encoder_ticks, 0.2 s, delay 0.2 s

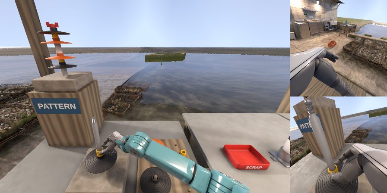R joints 59 15 -53 85 29 -45 84, 640 46 169, 14 78 -61, 99 -17 0, 16, tips 15 24 124, 15 67 125, 7 43 71. L joints 8 139 20 138 -87 102 12, 379 423 416, 59 39 -70, 55 -83 0, 96, tips 15 12 123, 21 -106 124, 4 -106 125. Torso joints 246. Base. Head -16 23. Camera 183 -25 604, 89 -25 -39, -27 -96 0
2714,2217,1443,3010,2381,1532,3001,16,15,24,124,15,67,125,7,43,71,2138,3628,2281,3615,1063,3212,2185,96,15,12,123,21,-106,124,4,-106,125,246,0,0,2048,1867,2308

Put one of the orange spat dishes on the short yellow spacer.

2657,2313,1498,3131,2300,1465,3103,35,15,12,124,15,82,125,7,43,73,2138,3628,2281,3615,1063,3212,2185,96,15,12,123,21,-106,124,4,-106,125,246,0,0,2048,1868,2309
